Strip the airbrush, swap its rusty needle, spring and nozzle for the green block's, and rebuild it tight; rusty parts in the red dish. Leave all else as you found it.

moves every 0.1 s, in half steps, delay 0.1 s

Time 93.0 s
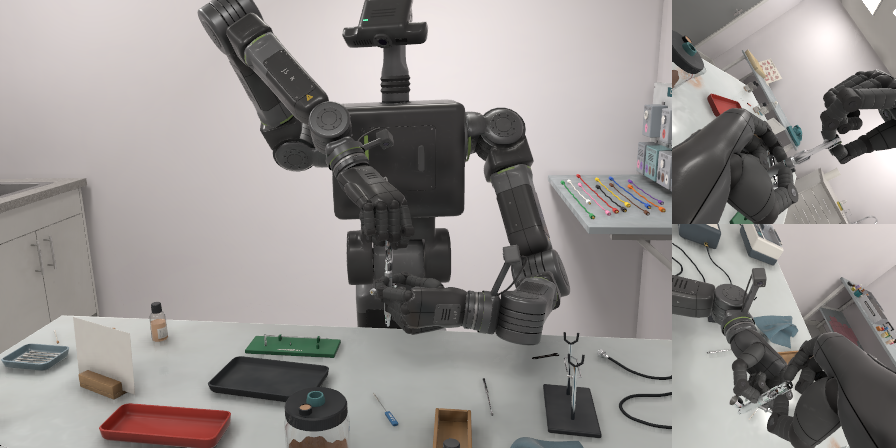C514 R516571482504600495558494419008t518531606i518564608m506543574r490540566l478539560e452477543 L514584484430482569571500571000t517465606i519445608m507455563r490457556l478458551e595605538

R499498503500582500500e488538459
R499496503499598498500e513538450
R500498504500602500500e554524454 Lt503480490
R502500505501592502500e563522459
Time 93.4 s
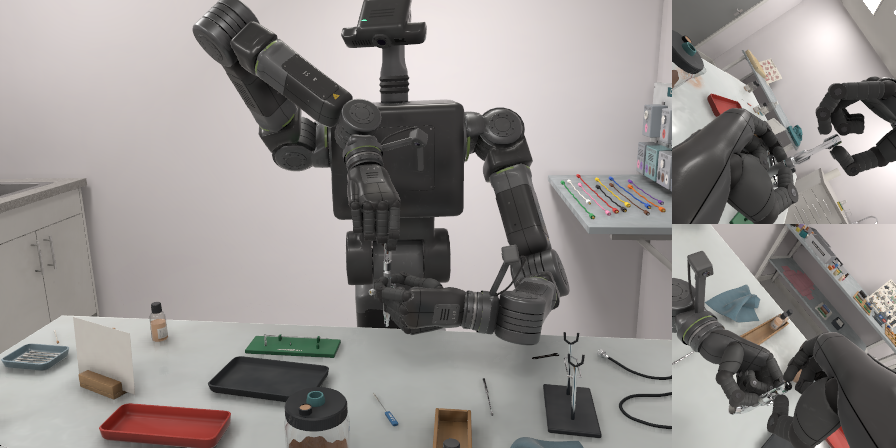C514 R515571482501600494507494400008t518531606i518564608m506543574r490540566l478539560e452482536 L514584483430482569571500571000t517465606i519445608m507455563r490457556l478458551e595605538

R502500505501574502500e547530459
R501500506500546500500
R497498503500520500500e510514487
hold
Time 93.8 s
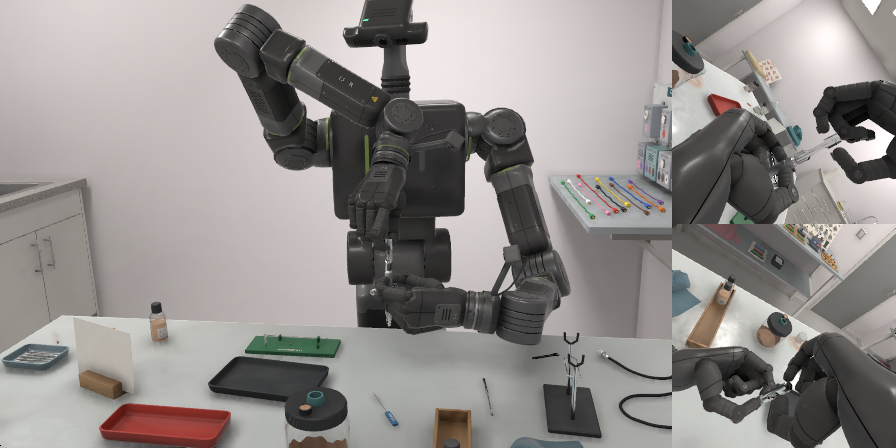C514 R516572482498600494456494410008t518531606i518564608m506543574r490540566l478539560e461487529 L514584483430482569571500571000t518465606i519445608m507455563r490457556l478458551e596605538

hold
hold
hold
R501500502500498500500t500503500i501496499
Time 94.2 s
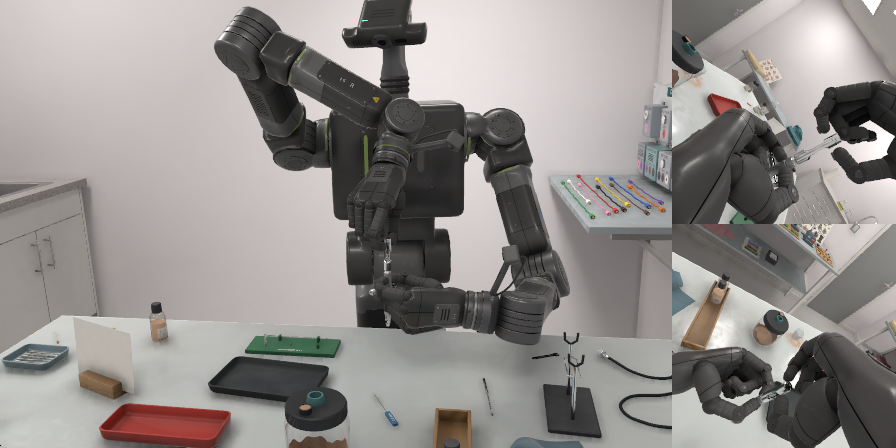C514 R515571482498600494455494411008t518531606i518564608m506543574r490540566l478539560e461488528 L514584484430482569571500571000t518465606i519445608m507455563r490457556l478458551e596605538

R501500502501496502500t500505500i501494499e491512491
R501500502501492502500e484518488
R500498500500490500500i500495500e478518490
R498498501500480500500t500498500i499500500
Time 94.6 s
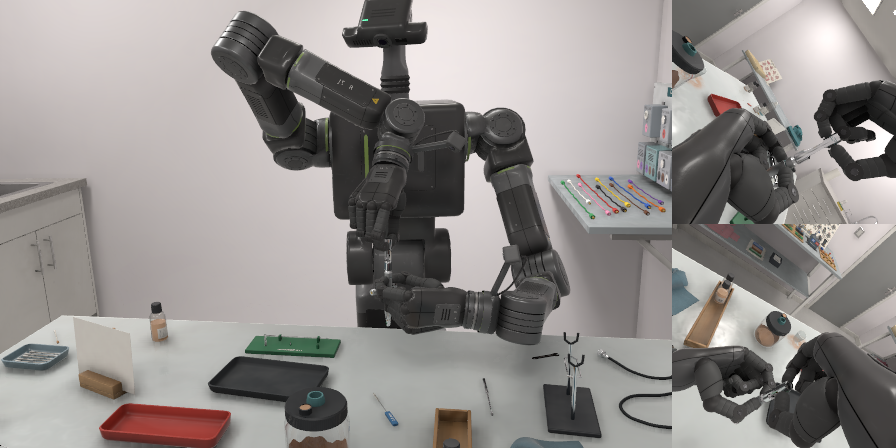C514 R516572482497600495458494409001t518535606i518559608m506543574r490540566l478539560e460490527 L514584483430482569571500571000t518465606i519445608m507455563r490457556l478458551e596605538

R499498503500466500500t500499499i500498499m500500499r500500499l500500499
R499498503500448500500t501503497i501496497m500500497r500500497l501500497
R501498502500434500500t501507497i502493497e430516514
R500498500499428498500i501494497m500500497r500500497l501501497
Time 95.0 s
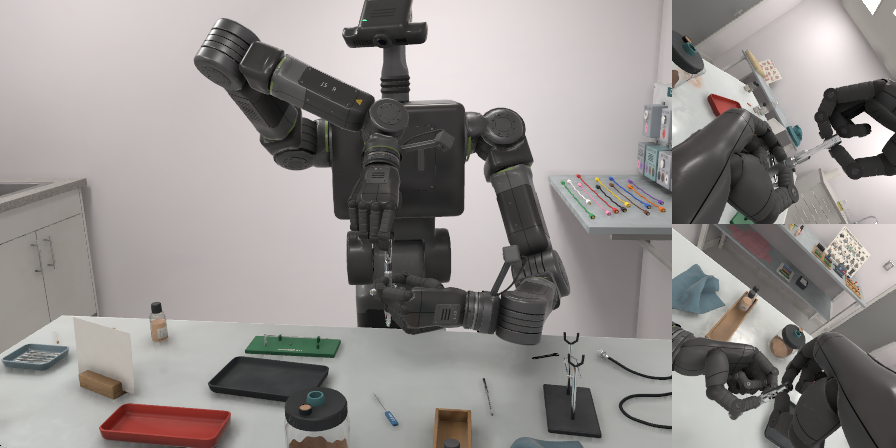C514 R516572482498600494485494401001t518534605i519557607m506543572r490540564l479539558e452492527 L514584484430482569571500571000t518465606i519445608m507455563r490457556l478458551e596605538

R500496500499428498500i501494498m500500497r500500497l501501497e426524520
R500496500500428500500i501493497m500500497r500500497
R501496502500426500500t499506497m500500497r500500497l500500498
R503498503500428500500t499504498i501495497m500500497r500500497l500500498e451528513
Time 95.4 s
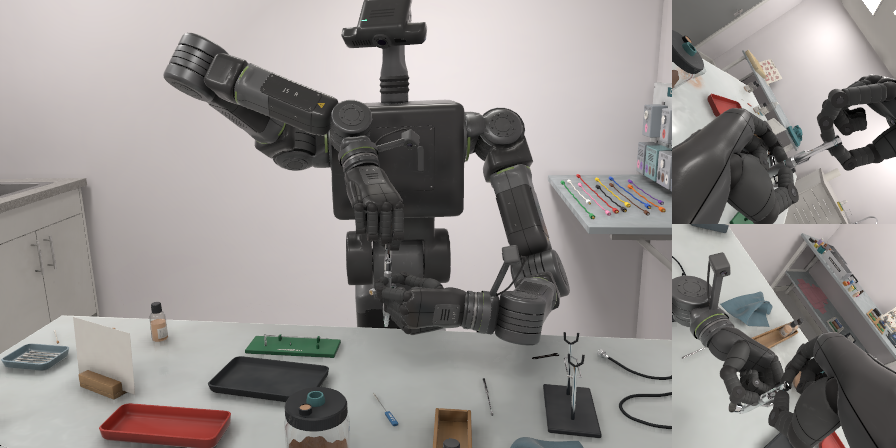C514 R516572482501600495537495407000t519535606i519556608m506544569r490540561l479540554e437497531 L514584484430482569570500571000t518465606i519445608m507455563r490457556l478458551e596605538

R503498501500430500500m500500497l500500498
R503498501499430498500t499503499i500496498m500500497r500501498l500501498
R503496501499432498500t500502500i500497499m500501498e461578487
R503496501498432501500t500502499r499502500l500501500e468600477
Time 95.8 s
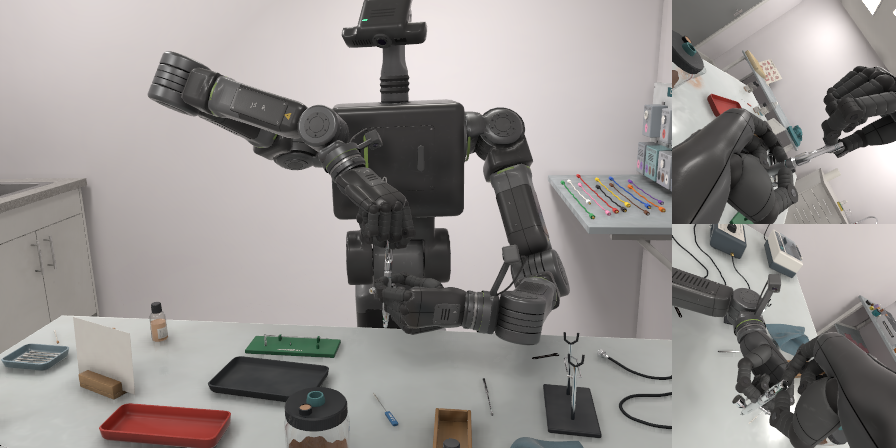C514 R516572482505600497576494436000t518535606i519556607m506544565r490540558l479541552e428504533 L514584484430482569570500571000t517465606i519445608m507455563r490457556l478458551e596605538

R502498504498428501500t500503499i500497499m500501501l500500501
R502498504500426500500
R504498505500424500500t500504498i501496498m500500501 Lt504480488
R507498506500426500500r500501499
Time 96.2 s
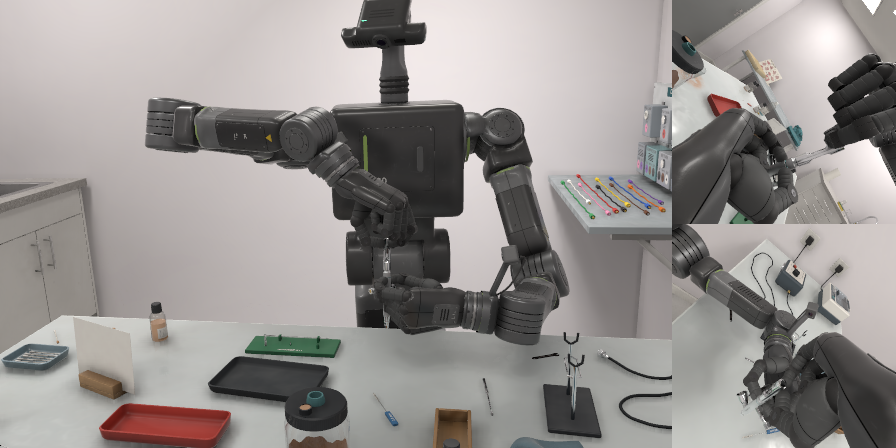C514 R516571481506600499598494481000t517536606i519555608m506545565r490542558l478541553e425522528 L514584484430482569570500571000t517465607i519445608m507455563r490457556l478458551e596605538

R505498506500426500500t501504498i501495497m500500499l500501499e545534463
R504498505500426500500t501505498m500500498r500501498e554522463
R504498505498424501500t501505498i501495497
R502500505498426501500l500500499
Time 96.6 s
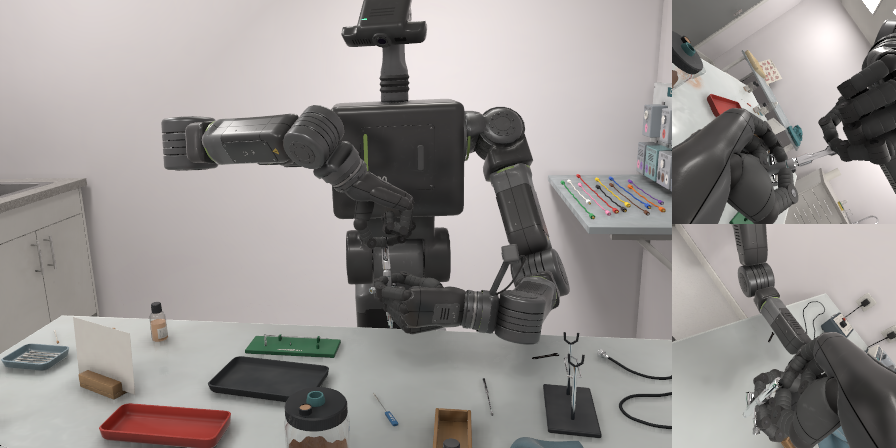C514 R517571482506600502594494533000t517539605i519552606m507545564r490543557l478542552e433530520 L514584484430482569570501571000t517465607i519446608m507455563r490457556l478458551e596605538

R500498504500426500500t501503499i501497499m500501499e569504469
R500498504500428500500t500501500i500499500
R500498504498426501500m500500501l501500501
R500498504499428503500t500502500i500498500r500500501e580492478
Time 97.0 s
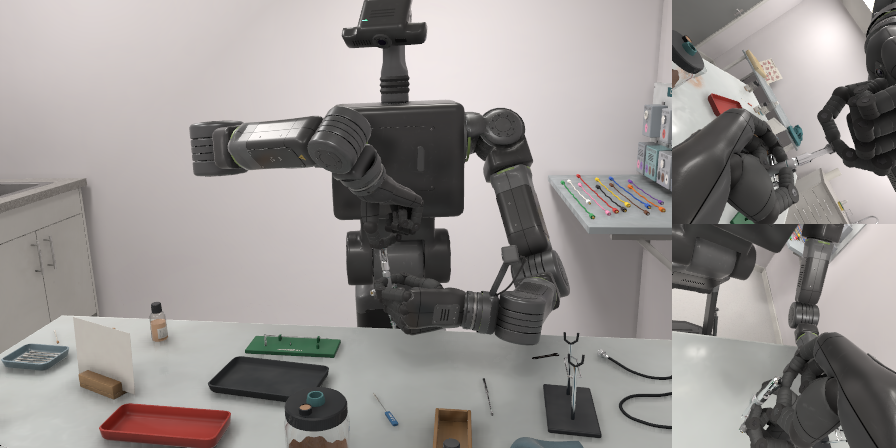C514 R517571482505600505565493576000t518540605i520551606m507545563r490543556l478542551e447531514 L514584484430482569570500571000t518465607i519446608m507455563r490457556l478458551e596605538

R500498504499428503500t500503499i500497499
R500498504500428500500i501496499m500500499r500500499l500500499e572488490
R500500504500428500500t501504498i501495498l500500499e573462496
R498498505498436501500t501505497i501494497e565434504
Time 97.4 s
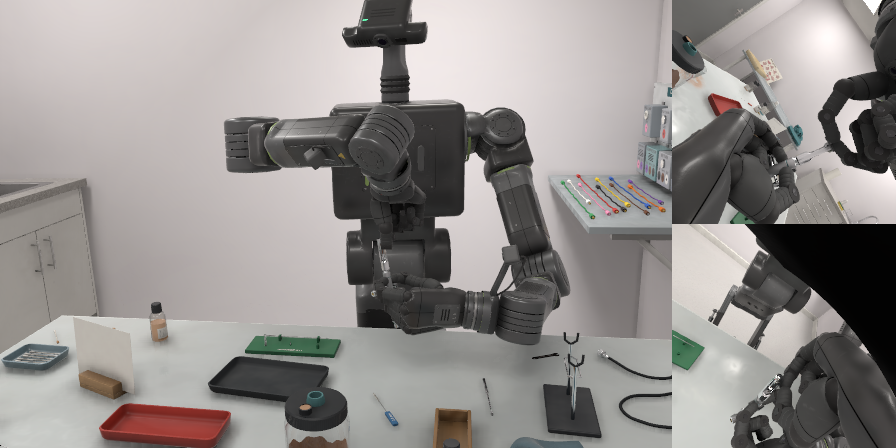C514 R517571483501600506512493599000t517540605i520551607m507545563r490543556l478542551e466527510 L514584483430482569571500571000t519465606i519445608m507455563r490457556l478458551e596605538

R497496503498448501500t500503499i500497499m500501498r500501498l500501499e556430512
R497496503500466500500t500501500i500499500m500500501r500501500l501500500e542452510
R496498502m500499503r500499502l501499502
Ri500499500m500499504r500499504l501498503
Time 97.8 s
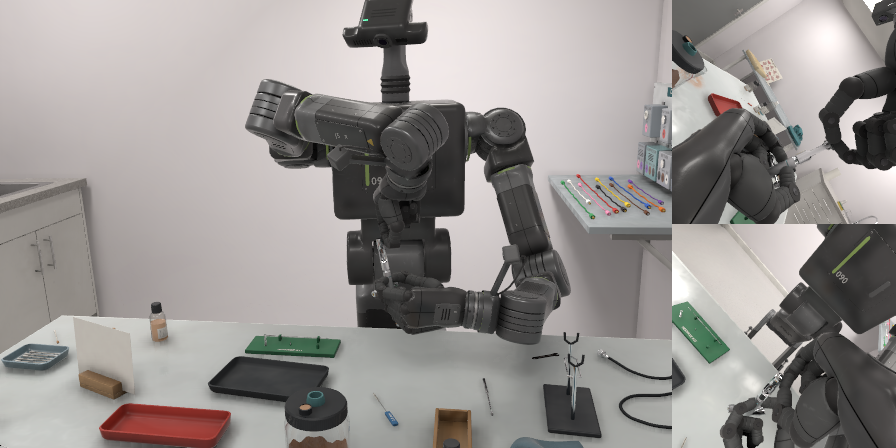C514 R517571483499600506487494599000t517539606i519551607m507545563r490543556l478542551e474518512 L514584484430482569571500571000t519465606i519445608m507455563r490457556l478458551e596605538

R496500502500500500500m500499503r500499503
Rm500500503r500499502l500499502
R499498503
Rr500500501
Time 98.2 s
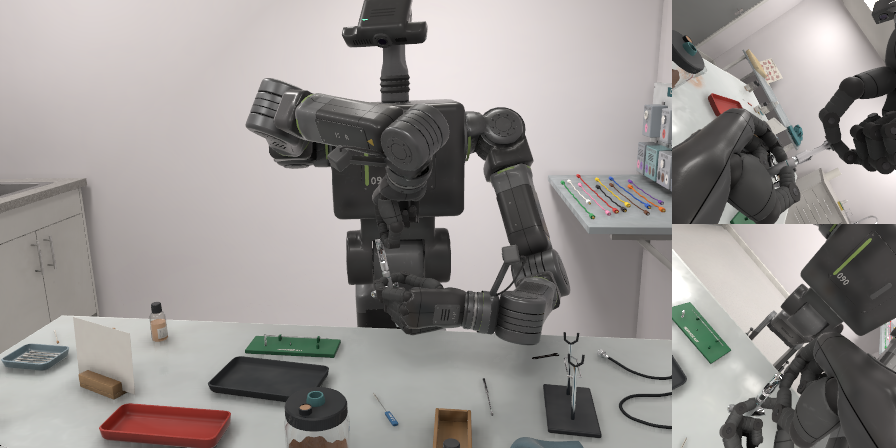C514 R517571483499600506486494599000t517539606i519551608m507544567r490541559l478540554e474517512 L514584483430482569571500571000t519465606i519445608m507455563r490457556l478458551e596605538

hold
R499498503t500501499i500500499m500500501r500500501l501500501 L499498503500500500500
R499498503500502500500t500497500i499504500m500500502r500500502l501500502
R499498503500510500500t500493501i499510500m500498504r500499505l500500503
R499498503499524498500t500492501i498511501m500499504l500500503
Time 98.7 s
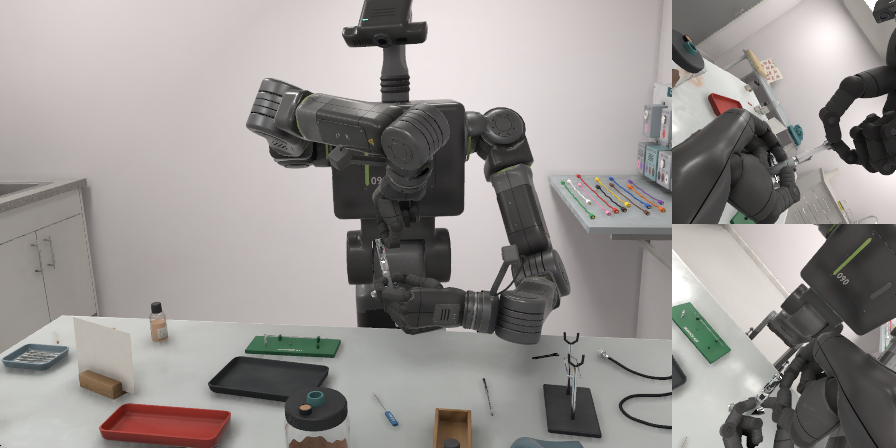C514 R517571483499600506487494599000t517539606i519552607m507544568r490541561l479540555e474517512 L514584484430482569571500571000t519465606i519445608m507455563r490457556l478458551e596605538

R498500501499544498500i498510501m500499503r500499503
R498500501500566500500i499505500m500500502r500500502l500500502
R498500501500576500500i500501500m499501502r500500501e423522504
R498500501500572500500
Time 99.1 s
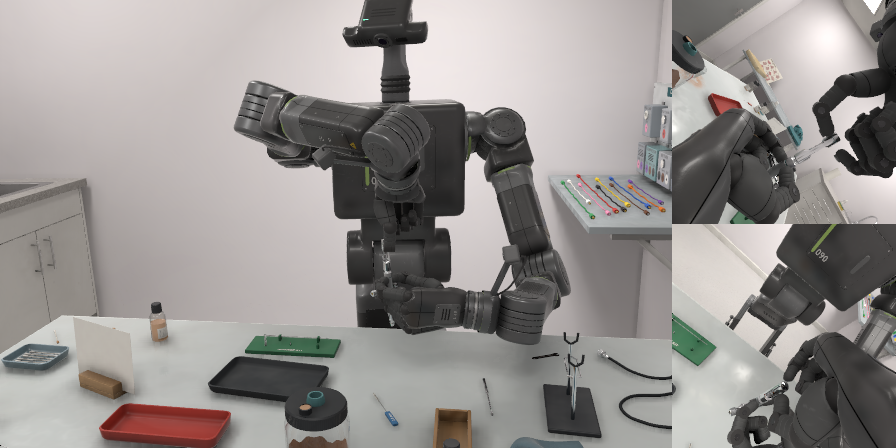C514 R517571483501600506517494598007t517531607i517564608m507542573r490540565l478540558e467518512 L514584484430482569571500571000t519465606i519446608m507455563r490457556l478458551e596605538

R498500501499566498500i500499500l501499501e425524509
R501498502499564498500e427526513
R501498502500562500500
R498498501500560500500
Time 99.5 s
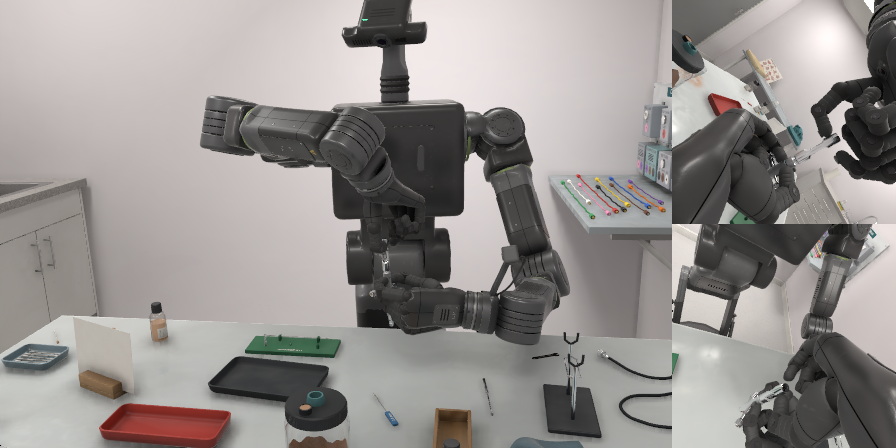C514 R517572482504600504562494578008t517531607i518564608m506543574r490540566l479539560e451523514 L514584484430482569571500571000t519465606i519446608m507455563r490457556l478458551e596605538

R498498501499548498500
R499498503501526497500
hold
hold
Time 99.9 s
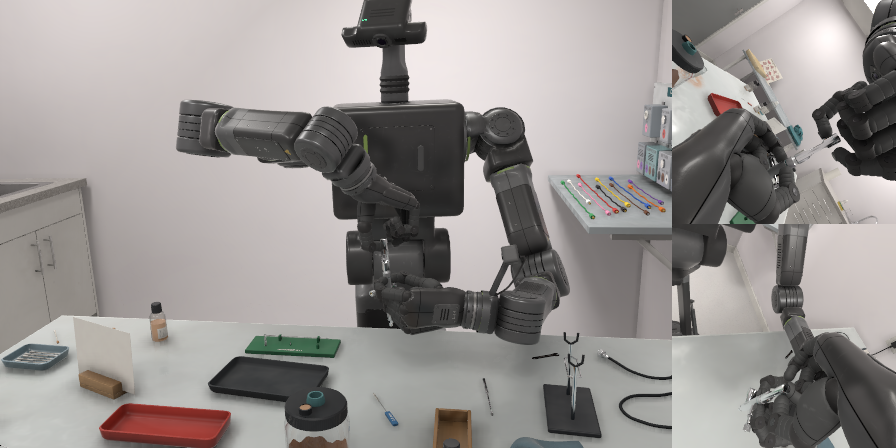C514 R517572482506600503584494554008t517530607i518564608m506543574r490540566l479539560e441523517 L514584484430482569571500571000t519465606i519446608m507455563r490457556l478458551e596605538

hold
hold
R502498504t501501500
Rt501501499
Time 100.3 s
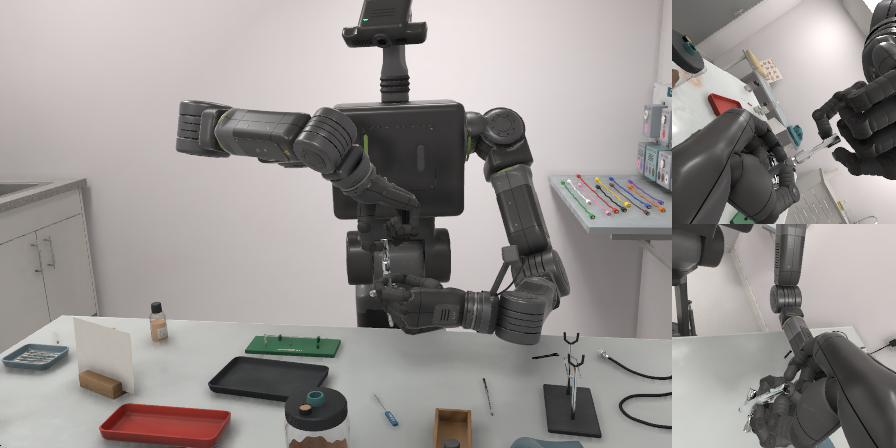C514 R517572482506600504584493554008t517530607i518564608m506543574r490540566l479539560e441523517 L514584484430482569571500571000t519465606i519446608m507455563r490457556l478458551e596605538

hold
hold
R501498502499502498500t500499500i501495500
R498498501499504494500
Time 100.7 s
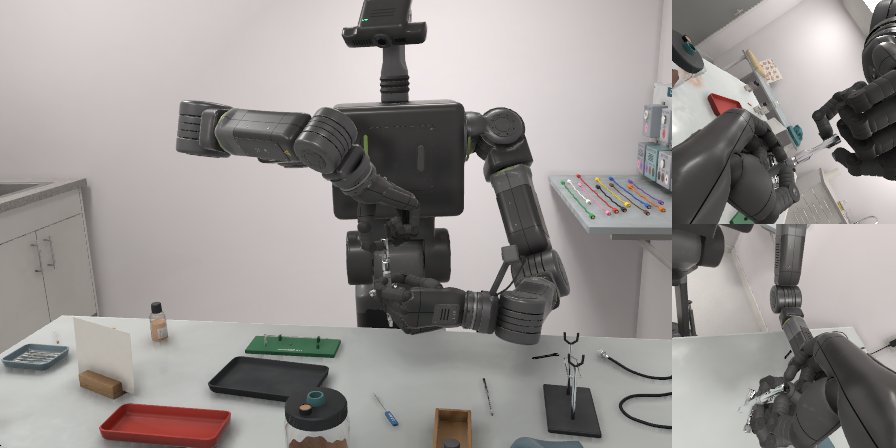C514 R517572482506600503584493554008t518531606i518564608m506543574r490540566l479539560e441523517 L514584484430482569571500571000t519465606i519446608m507455563r490457556l478458551e596605538

R496498502500506496500i501494499
R496498502499510498500i500494499
R498498501500520500500i500495500 Lt501480488
R500498500500534500500i500495500
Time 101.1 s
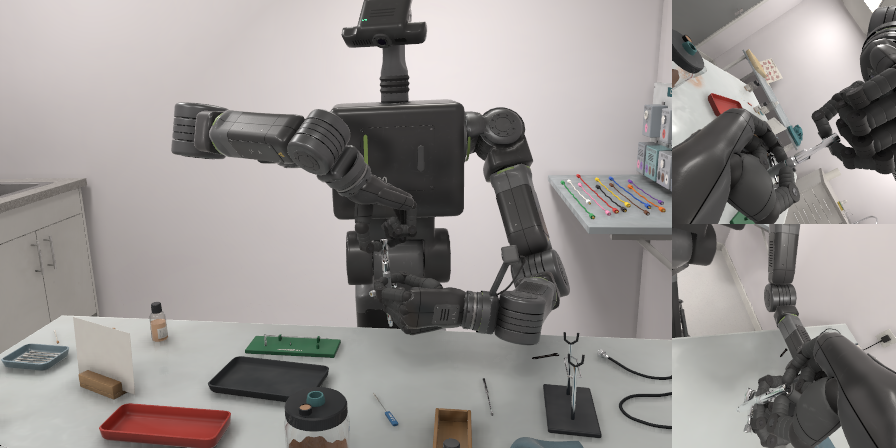C514 R517572482509600503587491549005t518530606i519557608m506543574r490540566l479539560e439524518 L514584484430482569571500571000t519465606i519446608m507455563r490457556l478458551e596605538

R498498501502550499500i501495500
R499498503502564499500t500502500i500499499e454476534
R496498502503570501500t500505498i501497497m500500498r500500498l500500498
R498498501503570501500t501508496i501494495m500500497r500500497l500500497
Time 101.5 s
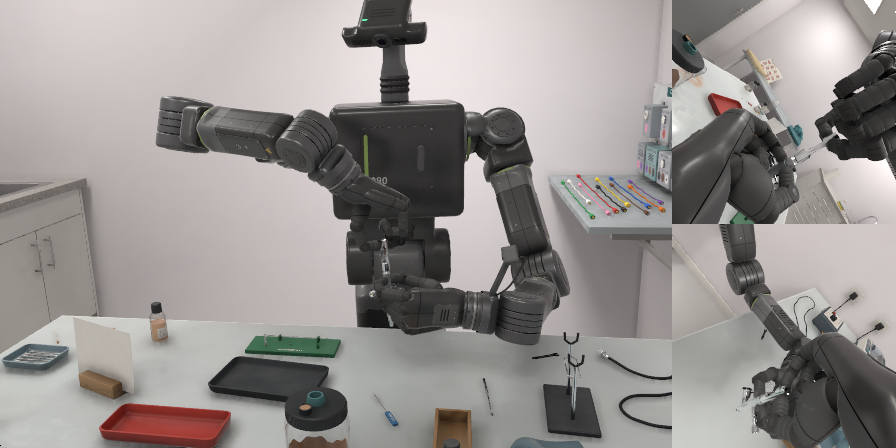C514 R516572481509600501599491513003t518531606i519554608m506543574r490540566l479539560e431521523 L514584484430482569571500571000t518465606i519445608m507455563r490457556l478458551e596605538

R499498503502570499500t501508496i502492495l501500497e481444535
R501498502502570499500t501508497i502490495m500500497r500500497l501501497
R501498502502570499500m500500497r500500497e519400538
R502498504503568501500m501500497l500500498
